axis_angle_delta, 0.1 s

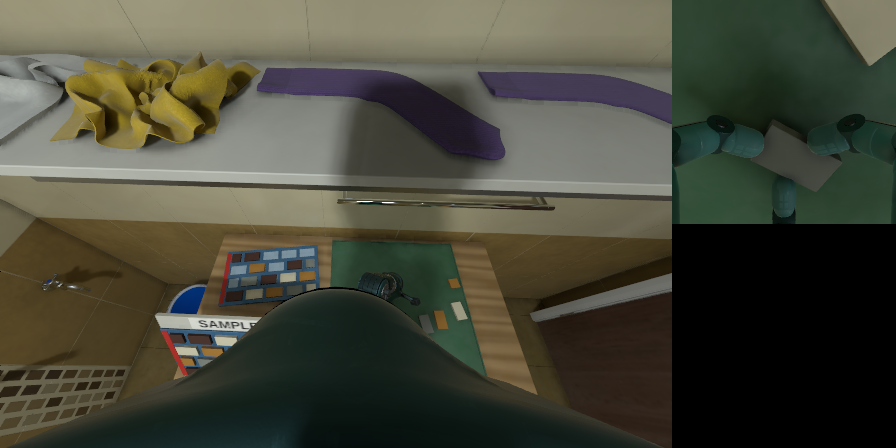R 312 -159 28, 0 -1 -100, -50 87 -1, 37, tips 0 -25 136, 24 14 136, -24 14 136. Base. Head 0 57. Camera 100 0 833, 54 0 -84, 0 -100 0

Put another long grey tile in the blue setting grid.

position: 2.0 2.5 1.6; rotation: 0.07 0.00 -1.00 4.6; gripper: 2.2; thumb: 0.0 0.2 -0.1; index: -0.9 -0.5 -0.5; middle: 0.9 -0.5 -0.5
base: 0.0 0.0 0.0
head: 0.2 0.0
